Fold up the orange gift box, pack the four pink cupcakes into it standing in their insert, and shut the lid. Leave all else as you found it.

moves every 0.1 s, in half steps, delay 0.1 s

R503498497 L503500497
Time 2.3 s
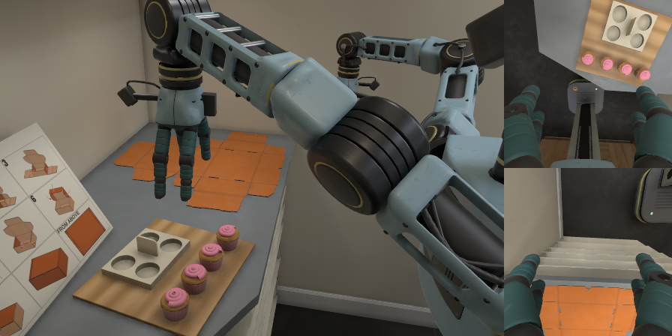C526 R570601548500600500488500401112t519434631i519566631m481566631r481434631e621546490 L476569395500600500512500599112t519566631i519434631m481434631r481566631e530539347

R502492499 L503494497e499498504
R502480499e498482501 L503480497e499484504
R500464498e498468501 L503466497e500468502
R501458496e498460501 L503458497e501460502
R501464496e498466501 L503464495e501466502
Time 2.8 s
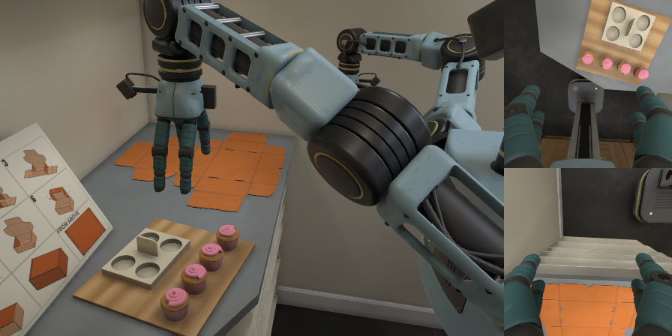C526 R570597548500600500488500401112t519434631i519566631m481566631r481434631e621541490 L476565395500600500512500599112t519566631i519434631m481434631r481566631e530535347

R503478497
L503492497
hold
hold
hold
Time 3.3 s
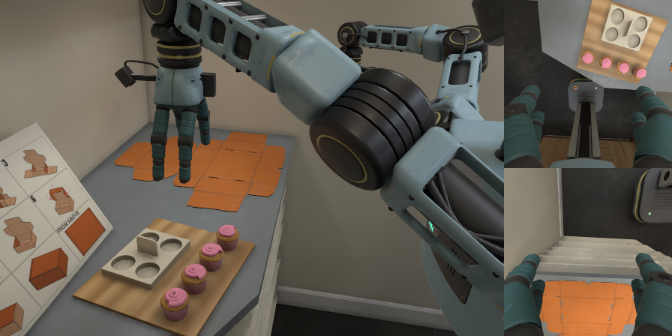C526 R570594548500600500488500401112t519434631i519566631m481566631r481434631e621539490 L476562395500600500512500599112t519566631i519434631m481434631r481566631e530533347

R468502480495500503500t500502500i500498500m500498500r500502500
R431508461488502505500t500512500i500488500m500488500r500512500
R404512446484502508500
R397514442484502508500t500511499i500489499m500489499r500511499
R395514441483502510500t500511499i500490499m500490499r500510499
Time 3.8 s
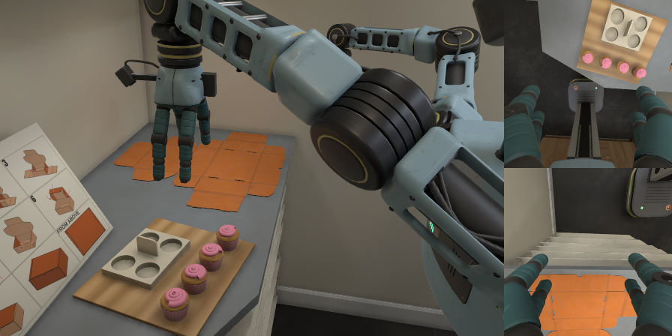C526 R559596542497600494488493401094t519445631i519555632m481555632r481445632e617540492 L476562395500600500512500599112t519566631i519434631m481434631r481566631e530533347

R395514439483502510500t500512500i500489500m500489500r500511500
R395514439483500510500t500502500i500494500m500494500r500506500
R395514439485498509500t500510500i500485500m500485500r500516500
R395514439492496508500t500504500i500496500m500496500r500504500
R393514439496494507500t500506500i500491500m500491500r500508500e441556529
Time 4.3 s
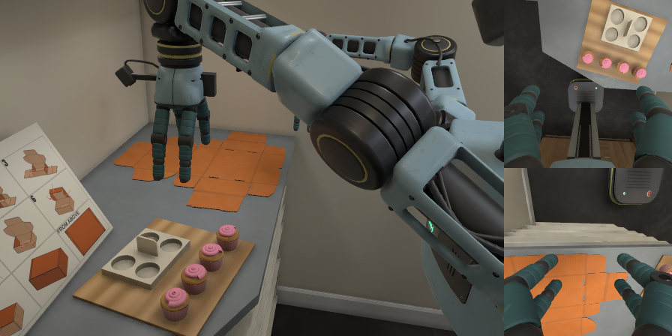C526 R534599528492598482489481402063t519460631i519539631m481539631r481461631e605547499 L476562395500600500512500599112t519566631i519434631m481434631r481566631e530533347

R393512439498490508500t500499500i500501500m500501500r500499500e434560527
R395512441498490508500t500499500e428538517
R399512442500490508500t500499500
R397514442500490508500
R394514437504490509500
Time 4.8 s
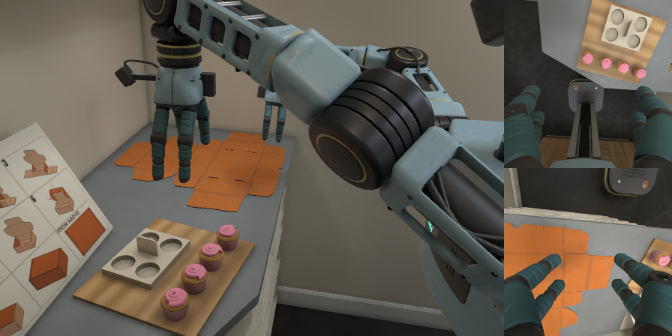C526 R514602517490598481495480402063t519460631i519539631m481539631r481461631e594552502 L476562396500600500512500599112t519566631i519434631m481434631r481566631e530533347

R392514435510490509500
R392514435516488510500
R392514435519488513500
R392512435519488513500
R394512435521488513500
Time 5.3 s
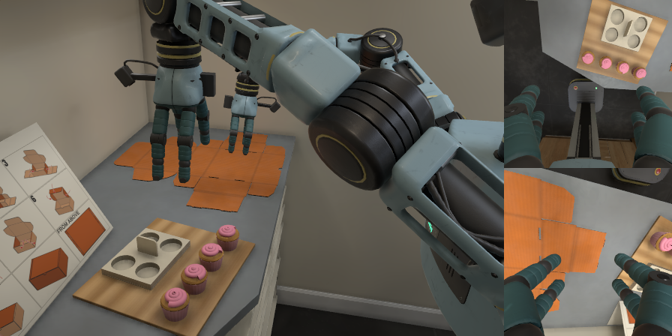C526 R489606503486599490505491401063t519460631i519540631m481540631r481461631e572541494 L476562395500600500512500599112t519566631i519434631m481434631r481566631e530533347

R394512435521488513500
R399512440521488513500
R428508456
hold
R488500489
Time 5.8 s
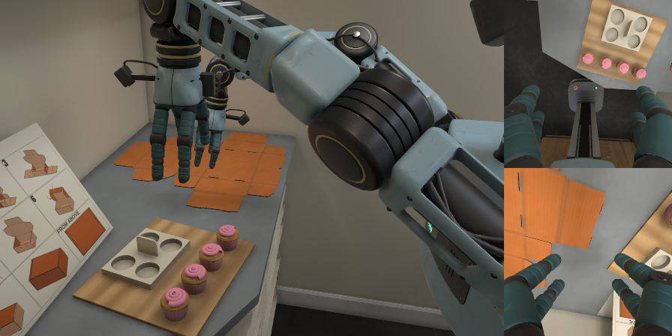C526 R471608493480598501512503401064t519460631i519540631m481540631r481461631e558539485 L475562395500600500512500599112t519566631i519434631m481434631r481566631e530532347

hold
hold
hold
R501498496502500500500
hold
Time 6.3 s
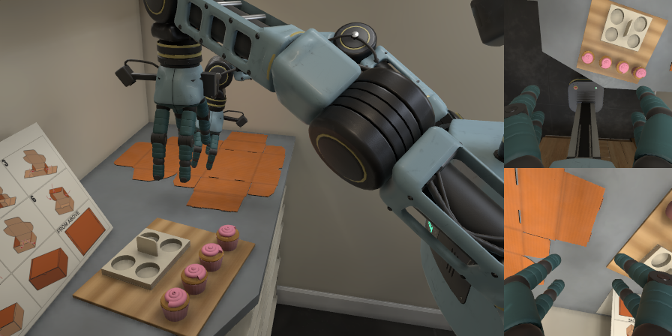C526 R471608492479598501512503401064t519460631i519540631m481540631r481461631e557539485 L476562396500600500512500599112t519566631i519434631m481434631r481566631e530532347

B500496499
R504496499 B500488497
B501479495
B501471493
B501463491
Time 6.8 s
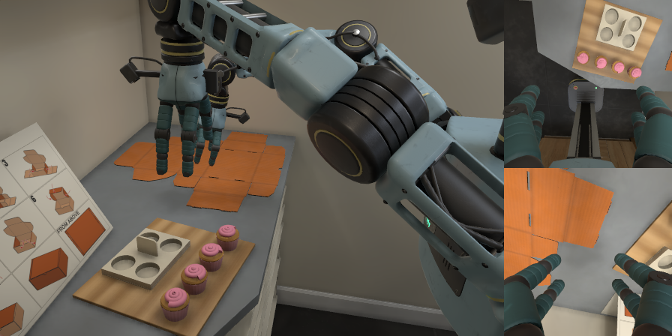C526 R473608499479598502511504401064t519460631i519540631m481540631r481461631e559538490 L476562402500600500513500599112t519566631i519434631m481434631r481566631e531533353

B501456490
B501451489
B501447488
B501443487
B501440486
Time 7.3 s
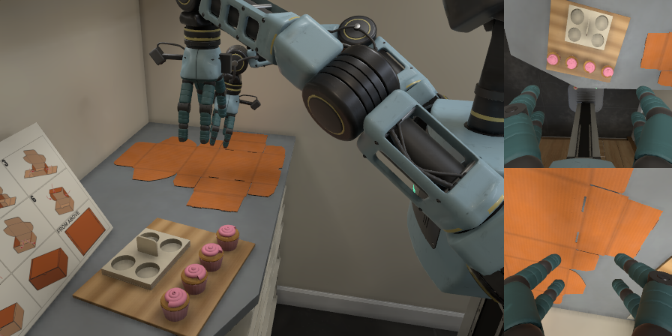C526 R480608530479598502507504400064t519460631i519540631m481540631r481461631e566538515 L480562433500600500517500599112t519566631i519434631m481434631r481566631e532533379

B501440486
B501440486
B500442486
B500445487
B501450488
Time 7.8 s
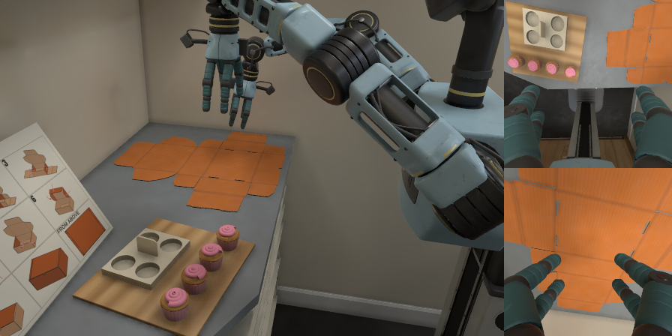C526 R494608572479598503501504400064t519460631i519540631m481540631r481461631e579538554 L488562475500600500522500598112t519566631i519434631m481434631r481566631e537532421

B501455490
B501461491
B501468493
B501476494
B500485496
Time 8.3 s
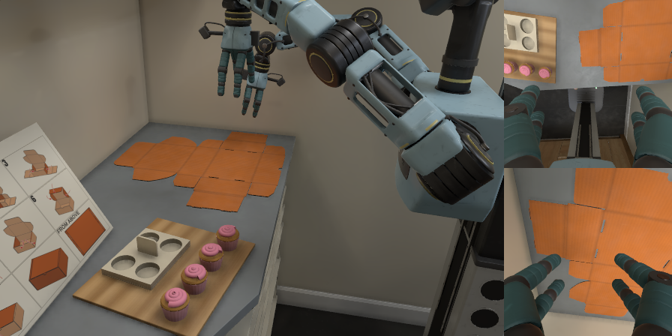C526 R501608593479598504498504400064t519460631i519540631m481540631r481461631e586538572 L493562497500600500525500597112t519566631i519434631m481434631r481566631e540532439

B500493498
hold
hold
hold
hold
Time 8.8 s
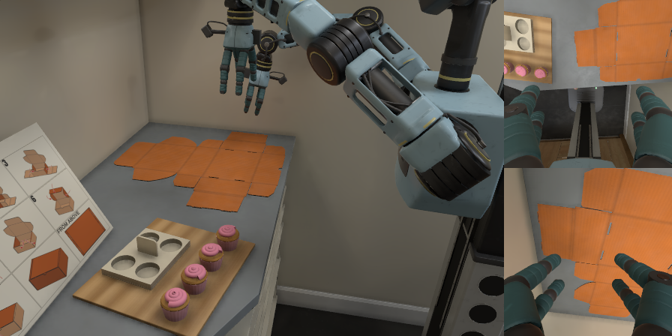C526 R502608596480598504498504400064t519460631i519540631m481540631r481461631e587538576 L493562499500600500526500597112t519566631i519434631m481434631r481566631e541532444

hold
hold
hold
hold
R502498499
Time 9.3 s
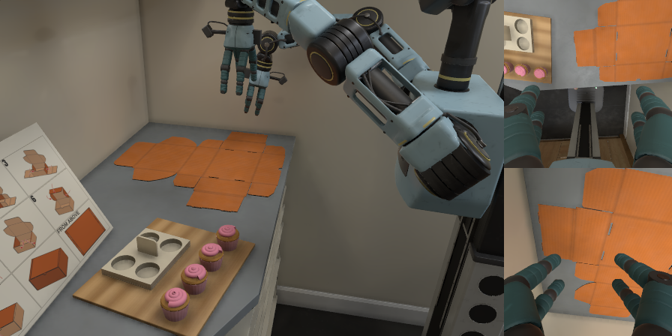C526 R503608596479598504498504400064t519460631i519540631m481540631r481461631e587538576 L494562500500600500526500597112t519566631i519434631m481434631r481566631e541532444

R509494506
R518488521499502504500
R532478539499504506500
R548472557496506507500e541498516
R565468571493506511500e557496518
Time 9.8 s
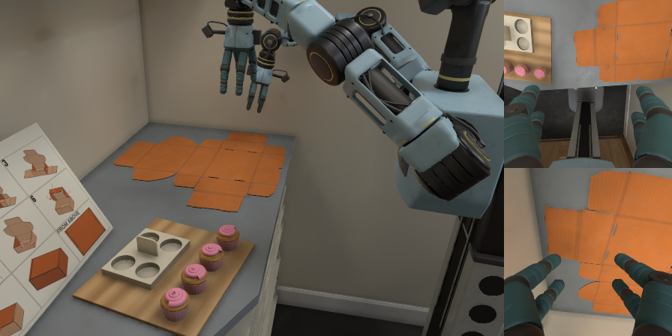C526 R506606601477597504496503400064t519460631i519540631m481540631r481461631e590538578 L494562500500600500526500597112t519566631i519434631m481434631r481566631e541533444

R579470579490508514500e571500521
R593476583487508518500e584510527
R602486579485506521500e594522529
R604502571480506522500e598536528
R606520565478506523500e596554528
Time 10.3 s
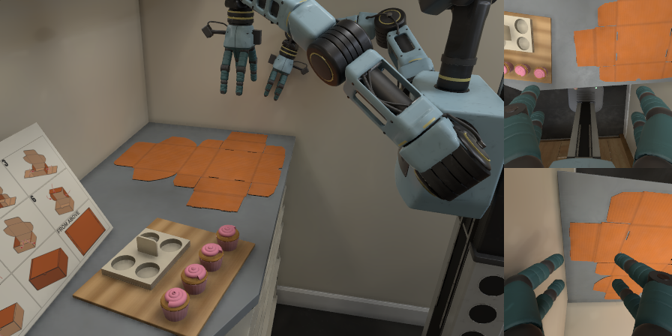C526 R521601616465594496493493401056t519467632i519540631m481540631r481461631e607539583 L494562499500600500525500597112t519566631i519434631m481434631r481566631e541533444

R498502501500500498500t500495499i500495500m500495500r500501499e486498497 B500500499
R499506514500500498500t500491499r500498499e478494497 B500500499
Rt500489499 B500499500
R491504512499500498500t500485499r500494499
R489504510t500482498r500491499
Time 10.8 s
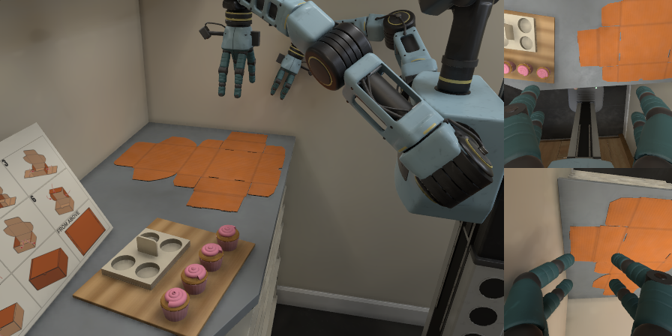C526 R526600616462592496492492401043t519476632i519536631m481536631r481472631e615542585 L493562496500600501525499597112t519566631i519434631m481434631r481566631e542533445

Rt500480498r500490499
Rt500481497r500492499
Rt500481497r500492499
Rt500483497
Rt500484498
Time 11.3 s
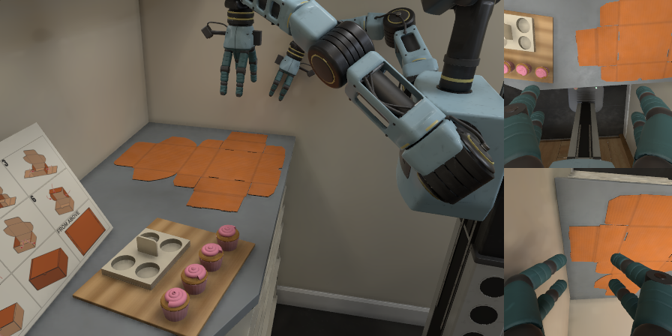C526 R524601615462593497489492401053t519466631i519535631m481535631r481463630e613539584 L494562497500600500525500597112t519566631i519434631m481434631r481566631e541533445

Rr500497500 Le493506496
Rr500498500
Rt500493499i500501500m500501500r500499500 Le487510495
Rt500502500i500495499m500495499r500508500
Rt500508499i500487498m500487498r500515499
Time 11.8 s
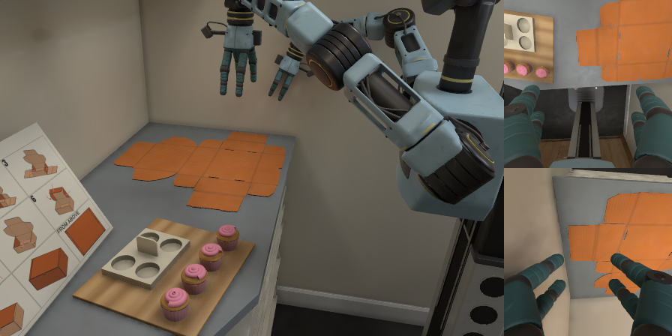C526 R524601615462592497489492401055t519464631i519535631m481535631r481463631e613540584 L494562497500600500525500597112t519566631i519434631m481434631r481566631e540534444

Ri500487498m500487498r500513498
Rt500498499i500496499m500496499r500503499
Rt500491501i500504501m500504501r500496501
Rt500489501i500508501m500508501r500492501
Rt500488500i500508501m500508501r500492501
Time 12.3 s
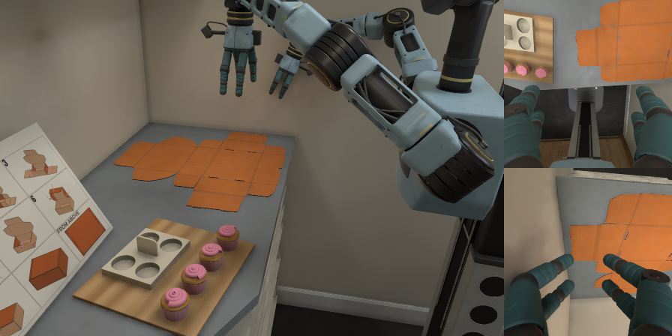C526 R524600616462593496490492401036t519475631i519527630m481527630r481473630e612539584 L494562498500600500525500597112t519566631i519434631m481434631r481566631e539534444

Rt500489500i500507501m500507501r500492501 B499503500
Ri500505501m500505501 B499513500
Rt500491500i500504500m500504500r500494500 B498527500
Rt500497500i500501500m500501500r500499500 B497541500
B496552500
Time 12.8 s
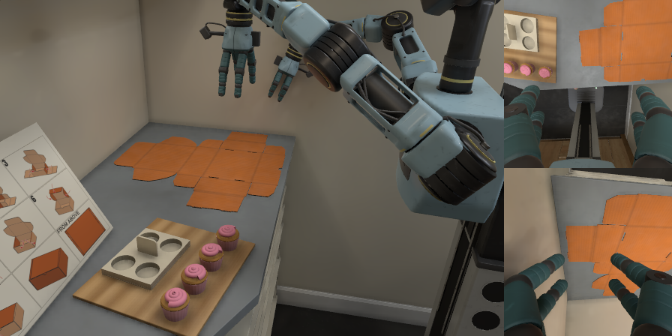C526 R523602612463593494492491401056t519464631i519536631m481536631r481464631e611540578 L492562493500600499525501597112t519566631i519434631m481434631r481566631e538534438

Ri500499500m500499500r500501500 B496558501
B496558501
B496554501
B496545500
B498532500
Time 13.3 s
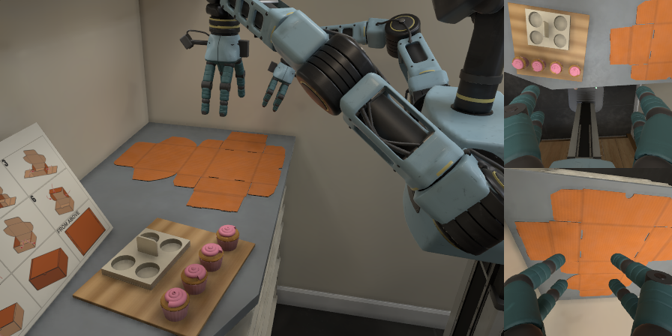C526 R517601580463593494493491401054t519465631i519535631m481535631r481465631e605540550 L487562461500600500525500597112t519566631i519434631m481434631r481566631e533534409

B499516500
hold
hold
hold
hold
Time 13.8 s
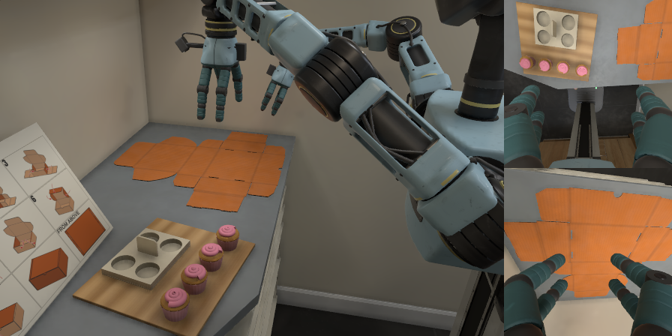C526 R516602576463593494493490401054t519465631i519535631m481535631r481465631e604540542 L486562457500600500525500597112t519566631i519434631m481434631r481566631e532534401

R500494490
hold
hold
hold
hold
